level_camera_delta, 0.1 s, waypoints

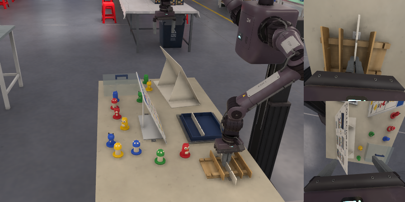R 84 426 1760, 0 100 0, -92 0 -40, 110. L 344 815 1003, 0 100 0, -99 0 -15, 3. Base. Camera 840, 1 46 89, 100 -3 0

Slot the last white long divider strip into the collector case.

R500500500500500500500 L500498500500500500497
